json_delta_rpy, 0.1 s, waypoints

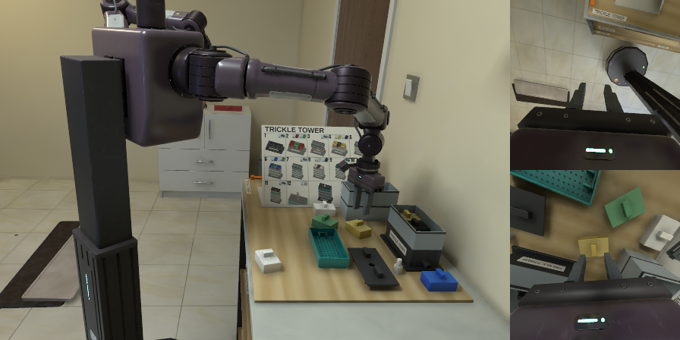R 534 -384 96, 0 0 -100, 30 95 0, 34. L 384 258 335, 0 0 -100, -55 -83 0, 34. Base. Camera -451 -916 584, 66 67 -34, 73 -69 5

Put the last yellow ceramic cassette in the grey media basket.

{"right": {"position": {"x": -1.3, "y": -4.3, "z": -40.0}}, "left": {"position": {"x": 0.5, "y": 0.5, "z": -0.4}, "rotation": {"roll": -0.3, "pitch": 0.2, "yaw": 0.0}}, "base": {"forward": 0.3, "left": 0.4, "turn_left": 0.0}}
